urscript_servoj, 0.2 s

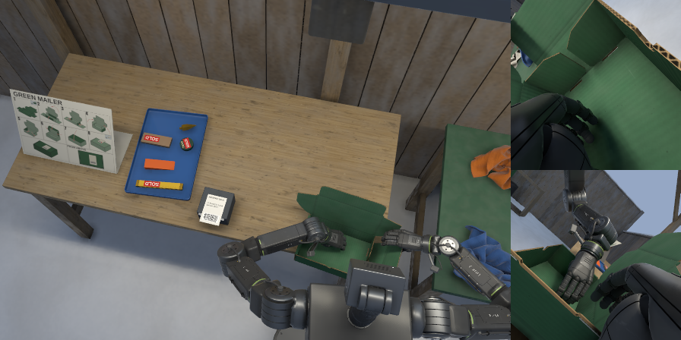R joints 4 71 -29 120 -57 39 103, 402 -174 920, 10 44 -89, 19 87 45, 51, tips 12 8 105, 18 72 106, 3 72 105, -10 72 102, -22 74 91. L joints 42 36 -72 111 -122 59 148, 420 25 818, 13 7 -99, 7 99 8, 48, tips 12 -13 105, 18 -83 104, 3 -65 105, -11 -66 102, -23 -67 92. Torso joints 755. Base. Camera -121 225 2594, 43 6 -90, 8 -100 -2
servoj([0.0761, 1.2454, -0.5026, 2.0991, -0.9891, 0.6885, 1.8045]) # right
rq_move(93) # right
set_thumb([0.012, 0.008, 0.105]) # right
set_index([0.018, 0.072, 0.106]) # right
set_middle([0.003, 0.072, 0.105]) # right
set_ring([-0.010, 0.072, 0.102]) # right
set_little([-0.022, 0.074, 0.091]) # right
servoj([0.7283, 0.6315, -1.2532, 1.9369, -2.1230, 1.0242, 2.5898]) # left
rq_move(103) # left
set_thumb([0.012, -0.013, 0.105]) # left
set_index([0.018, -0.083, 0.104]) # left
set_middle([0.003, -0.065, 0.105]) # left
set_ring([-0.011, -0.066, 0.102]) # left
set_little([-0.023, -0.067, 0.092]) # left
set_torso([0.755])
set_base([0.000, 0.000, 0.0000])

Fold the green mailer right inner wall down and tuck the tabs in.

servoj([-0.1299, 1.3843, -0.3956, 2.1667, -0.8216, 0.6162, 1.6407]) # right
rq_move(88) # right
set_thumb([0.013, 0.006, 0.105]) # right
set_index([0.018, 0.072, 0.105]) # right
set_ring([-0.010, 0.073, 0.102]) # right
set_little([-0.023, 0.074, 0.091]) # right
servoj([0.7263, 0.6255, -1.2677, 1.9228, -2.1539, 1.0389, 2.5943]) # left
rq_move(155) # left
set_thumb([0.013, -0.014, 0.105]) # left
set_index([0.017, -0.050, 0.102]) # left
set_ring([-0.011, -0.067, 0.102]) # left
set_base([0.000, 0.000, 0.0005])
